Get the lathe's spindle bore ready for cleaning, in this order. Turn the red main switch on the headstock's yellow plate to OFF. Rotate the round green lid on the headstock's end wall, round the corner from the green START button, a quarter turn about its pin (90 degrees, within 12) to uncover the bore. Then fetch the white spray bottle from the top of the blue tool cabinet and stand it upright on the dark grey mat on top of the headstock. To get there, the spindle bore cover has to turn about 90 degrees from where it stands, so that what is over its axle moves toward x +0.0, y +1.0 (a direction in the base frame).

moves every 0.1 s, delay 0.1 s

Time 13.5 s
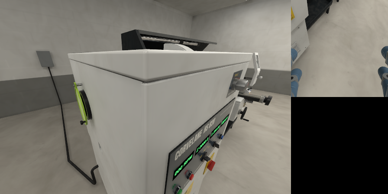C522 R628595283543573553590472466126t518426647i518574647m482574647r482426647e554478210 E551522

hold
R504504506502499501500t500504500i500496500m500496500r500504500
R510510516504497502500t500507500i500493500m500493500r500507500
R516520528506495505500t500510500i500491500m500491500r500509500
R518528536509493507500t500510500i500490500m500490500r500510500
R516538540511491511500t500508500i500490500m500490500r500510500
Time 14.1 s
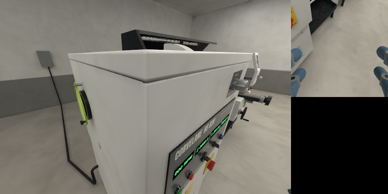C522 R632601291537572559592478469113t518436647i518565647m482565647r482435647e562480216 E551522

R511544542512490515500t500506500i500489500m500489500r500510500
R505548542513488518500t500505500i500489500m500489500r500511500
R500549540513487520500t500506500i500489500m500489500r500511500
R497548536512487521500t500507500i500489500m500489500r500511500
R495546534511487522500t500508500i500489500m500489500r500511500
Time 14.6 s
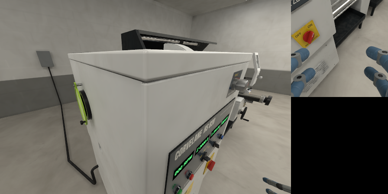C522 R634623312504564577598511486086t518446647i518548647m482548647r482452647e594496237 E551522

R494544532512487522500t500508500i500489500m500489500r500511500
R494541529512487522500t500508500i500489500m500489500r500511500
R494539527512487521500t500508500i500489500m500489500r500511500
R494537526512488521500t500508500i500488500m500488500r500511500
R494535525513488522500t500509500i500494500m500494500r500506500
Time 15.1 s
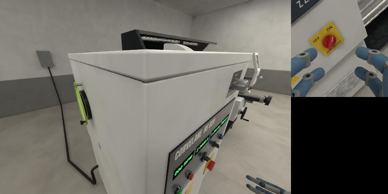C522 R630644328465542584588547513056t518459647i518532647m482532647r482468647e619527253 E551522

R495533523513489522500t500510500i500494500m500494500r500506500
R495530520512490520500t500511500
R494526516511491518500t500502499i500496499m500496499r500504499
R495521513509493514500t500510497i500484495m500484495r500517495
R496517509507495511500t500503500i500500499m500500499r500501500
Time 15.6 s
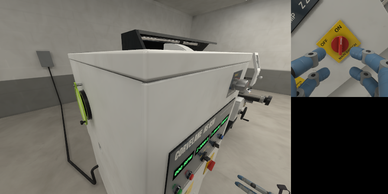C522 R626658338440509580562568539035t518471646i518523646m482523646r482477646e630564263 E551522

R497510506504497507500t500504499i500497499m500497499r500503499
Rt500500501i500508502m500508502r500492502
hold
hold
hold
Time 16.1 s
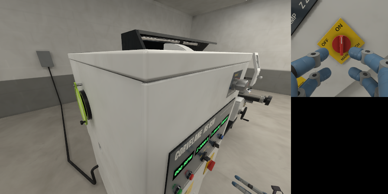C522 R625661340437500578555571545031t518476646i518523646m482523646r482477646e630577265 E551522

E492500
E472499
E441499
E408498
E377498
E354497
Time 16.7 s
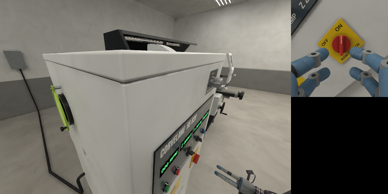C522 R603661360424500565546571554031t518476646i518524646m482524646r482476647e621577288 E540522

E341497
E338497
E346497
E364497
E392498
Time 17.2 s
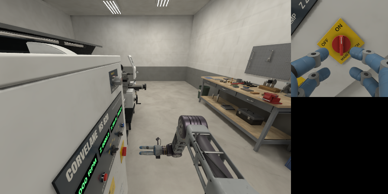C521 R480661394400500493495571570031t518476646i518524646m482524646r482476647e544578355 E496521

E427498
hold
hold
hold
hold
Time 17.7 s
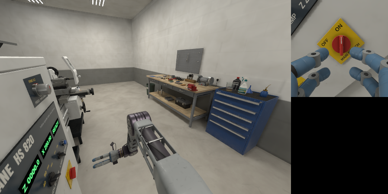C520 R418662373411500455468571563031t518476646i518524646m482524646r482476647e492578362 E473521

hold
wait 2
R489502494t500501500i500498500m500498500r500503500
R476503487t500505499i500492498m500492498r500508498
R465505481t500501500i500498500m500498500r500503500
R463505479i500501501m500501501r500498501
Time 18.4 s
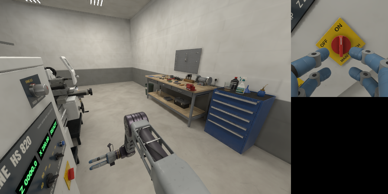C520 R413662370411500455468571563027t518478646i518522646m482522646r482479646e488578360 E473521

R465504480t500498501r500496501
R469502483
R475501487t500499500i500501500m500501500
R481501490
R487500493
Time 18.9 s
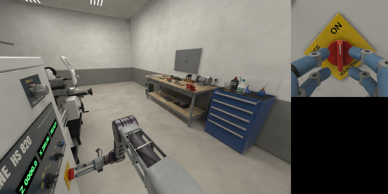C520 R396664361411500454468571563029t518477647i518522647m482522647r482477647e477580354 E473521

R490500495
R494500497
hold
hold
hold
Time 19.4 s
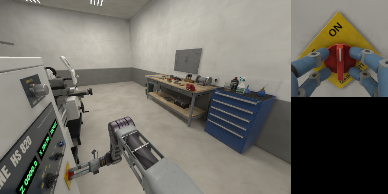C520 R392664359411500455468571563030t518477646i518523647m482523647r482477647e474580352 E473521

Rt500503500i500496500m500496500r500504500
Rt500505500i500495500m500495500r500505500
Ri500495500m500495500r500505500
Rt500505500i500495500m500495500r500506500
Rt500505500i500495500m500495500r500505500
Rt500505500i500495500m500495500r500506500
Rt500505500i500494500m500495500r500506500
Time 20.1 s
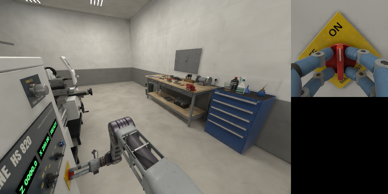C520 R392664359411500455468571563015t518484646i518516647m482516647r482485647e474580352 E473521

Rt500505500i500494500m500494500r500506500
Rt500505500i500499499m500499499r500506499
Rt500501500i500497499m500497499r500502499
Rt500512494i500478490m500479490r500520490
Rt500524485i500462476m500462476r500536476
Rt500532478i500453464m500454464r500545464
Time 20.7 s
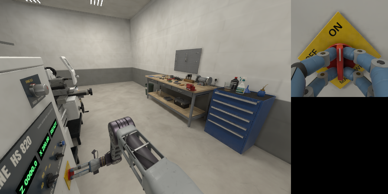C520 R392664359411500455468571563004t518491646i518511647m482511647r482491647e474580352 E473521

Rm500455465
R501500500t500530479
Ri500455465r500543466
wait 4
R501500500503500502500
R502500500509500505500
R502500500518499509500
R502500500528499514500
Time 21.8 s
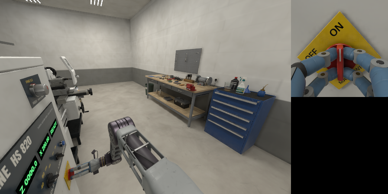C520 R392664359411500455466567567003t518492645i518511646m482511646r482492646e474580351 E473521

R501500500537500519500
R501500500543500523500
R501500500547500524500
R502499500548499525500
R501499500546499523500
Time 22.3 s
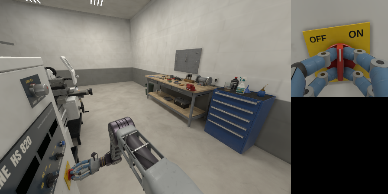C520 R392664359411500455455502589003t518492645i518511646m482510646r482492646e474581351 E473521

R501499500542499521500
R501499500534500518500
R502499500525500513500
R502499500516500508500
hold
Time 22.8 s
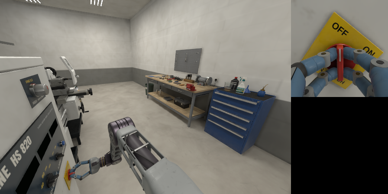C520 R392664359411500455466435568003t518492645i518511646m482511646r482492646e474581351 E473521

hold
hold
Rt500516491i500473486m500474486r500525486
R503499501t500501500i500499500m500499500r500501500
R507499503t500499500i500501500m500501500r500499500
R513499506
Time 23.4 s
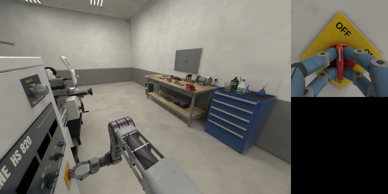C520 R392664359411500455468429563006t518490646i518512647m482512647r482490647e474580352 E473521

R521498512t500500499i500500499
R527497517501501498500t500500499m500500499r500500499
R528491522504504492500t500494500i500504500m500504500r500494500
R525484525506508485500t500490501i500508500m500508500r500490500
R520478524508511481500t500490501i500509500m500509500r500490500
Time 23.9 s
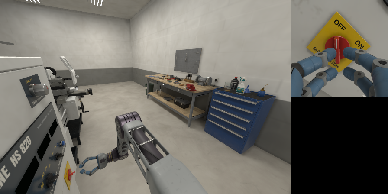C520 R404662367409508459465430562012t518486645i518514646m482514646r482487646e481576356 E473521

R516476519509512478500
R514474515509513477500
R514473513509513477500
R515473512510513478500
R515471511511514479500
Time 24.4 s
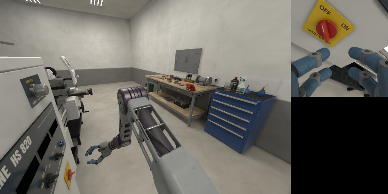C520 R412651376413546483454436561028t518478646i518522646m482522646r482479646e488542350 E473521

R515469510511514479500
R514468510511515480500
R514468510512515480500
R514468509513515480500
R515468508513515480500
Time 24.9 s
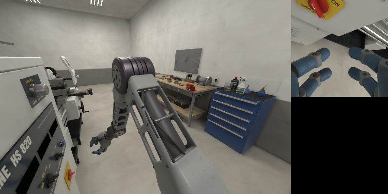C520 R420636383434573515448441561028t518478646i518522646m482522646r482479646e491514332 E473521

R516469507513515481500
R517471506514515481500
R517471505514515481500
R517472504514515481500
R517472504515515482500
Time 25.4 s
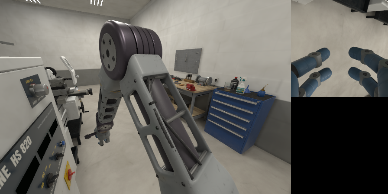C520 R430621387467582546445444562028t518478646i518522646m482522646r482479646e493499313 E473521

R517473503516515482500
R517473503516515483500
R517474502516515483500
R517475502516515483500
R515477502515514485500
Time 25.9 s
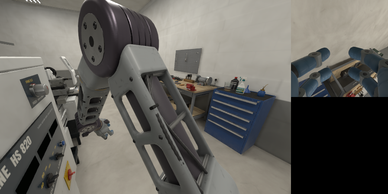C520 R441607389506571571445444561028t518478646i518522646m482522646r482479646e490496303 E473521

R513481502513512487500
R510485501510509490500
R507490500508507492500
R504494500
hold
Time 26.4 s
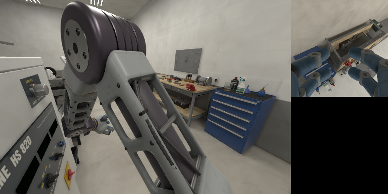C520 R447598389530553579445443560028t518478646i518522646m482522646r482479646e484498301 E473521

hold
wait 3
B500498501
B500493506
B500484513
B500474521
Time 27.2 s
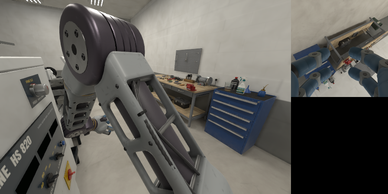C520 R448598389531553579445443560028t518478646i518522646m482522646r482479646e483499301 E473521

R501500500 B499465527
B498457533
B497450539
B496444544
B493438549
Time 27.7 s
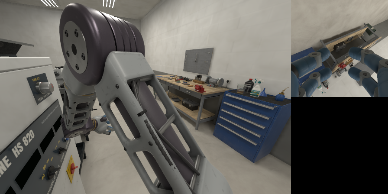C520 R448598389531553579445443560028t518478646i518522646m482522646r482479646e484499301 E473521

B490433552
B487429555
B484428556
B481427558
B479428557
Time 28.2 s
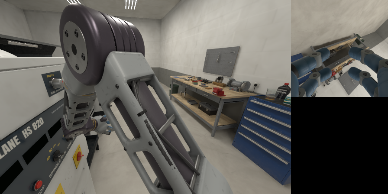C520 R448598389531553579445443560028t518478646i518522646m482522646r482479646e483499301 E473521

B476430556
B474435554
B473439552
B473444548
B473451544
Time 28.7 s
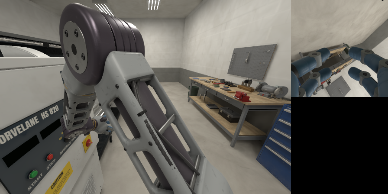C520 R448598389531553579445443560028t518478646i518522646m482522646r482479646e484499301 E473521

B475458539
B479465533
B482472526
B486480519
B491488512
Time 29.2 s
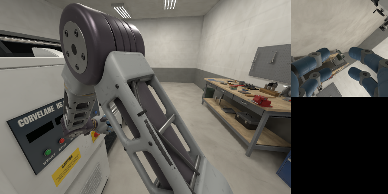C520 R448598389531553579445443560028t518478646i518522646m482522646r482479646e483499301 E473521

B496495506
B498497508
B497495518
B494492532
B491489545
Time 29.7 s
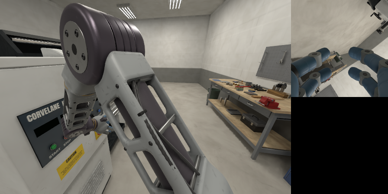C520 R448598389531553579445443560028t518478646i518522646m482522646r482479646e484499301 E473521

B488486557
B486483567
B484482574
B481483579
B479483582
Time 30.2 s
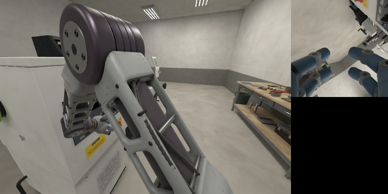C520 R448598389531553579445443560028t518478646i518522646m482522646r482479646e483499301 E473521

B479483582
B479485579
B479489574
B480491568
B483492559
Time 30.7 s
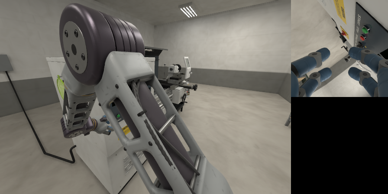C520 R448598389531553579445443560028t518478646i518522646m482522646r482479646e483499301 E473521

R501500501500500500500 B486494548
B490497535
R500500500 B494498521
B499499508
B504501501
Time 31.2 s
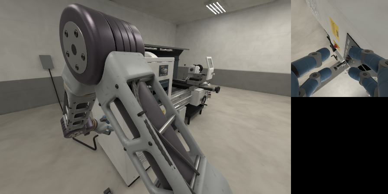C520 R448598389531553579444443560028t518478646i518522646m482522646r482479646e483499301 E473521

B511503499
B518505499
B526507500
B532509500
B539511500
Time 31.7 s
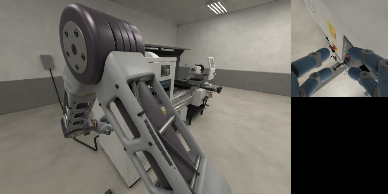C520 R448598389531553579444443560028t518478646i518522646m482522646r482479646e483499301 E473521

B545512499
B551514499
B556516499
B560517500
B564517499
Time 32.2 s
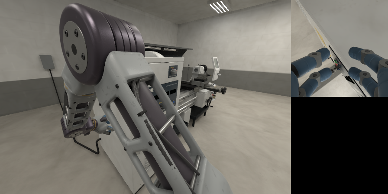C520 R448598389531553579444443560028t518478646i518522646m482522646r482479646e484499301 E473521

B568518499
B571520499
B573521499
B574521499
B575521499
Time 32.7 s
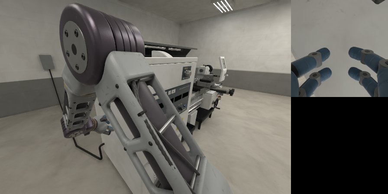C520 R448598389531553579444443560028t518478646i518522646m482522646r482479646e484499301 E473521

B575521499
B575520499
B573520499
B571521499
B568520499
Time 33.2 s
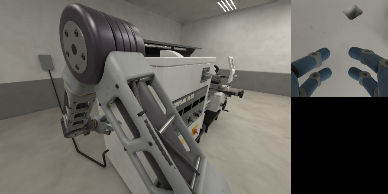C520 R448598389531553579445443560028t518478646i518522646m482522646r482479646e483499301 E473521

B565518499
B560517499
B556516499
B551514499
B545513499
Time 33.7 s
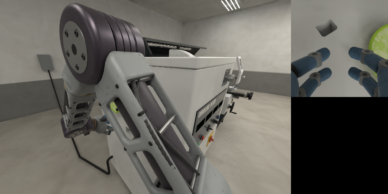C520 R448598389531553579445443560028t518478646i518522646m482522646r482479646e484499301 E473521

B539512499
B532509500
B526507500
B518505500
B512504500
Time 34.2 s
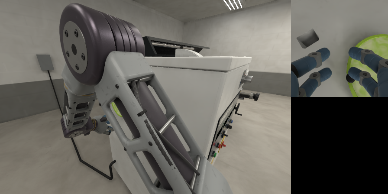C520 R448598389531553579445443560028t518478646i518522646m482522646r482479646e483499301 E473521

hold
hold
hold
hold
hold
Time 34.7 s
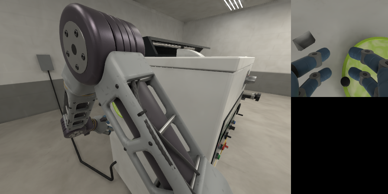C520 R448598389531553579445443560028t518478646i518522646m482522646r482479646e483499301 E473521

R500500502r500499500
R502499510t500503500i500496500m500497500r500503500
R505497520t500504500i500495500m500496500r500504500
R508496527500499500500t500504500m500496500
R509496529t500504500i500495500m500496500r500504500
R512497528t500504500i500495500m500496500r500504500
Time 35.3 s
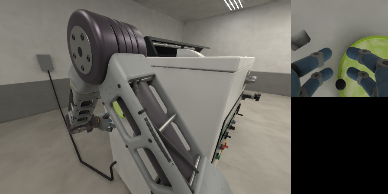C520 R449597396531553579444443560020t518482646i518518646m482519646r482482646e485499304 E473521

R515498525t500504500i500495500m500496500r500504500
R516498517t500504500i500495500m500496500r500504500
R515497508t500504500i500496500m500496500r500504500
R513495499m500496500r500504500
R511495493500499499500t500507497i500489495m500490496r500510496
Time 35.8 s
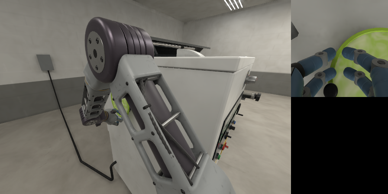C520 R457596407530553579444443560007t518488646i518511647m482513646r482487646e489499309 E473521

R511493489498499498500t500500501i500499500m500499500r500500501
R514490486496500496500t500501500i500497499m500497499r500503499
R517486482495501495500t500508496i500488494m500489495r500513494
R519483479494501494500t500499500i500503501m500502501r500500501
R521477477492500493500
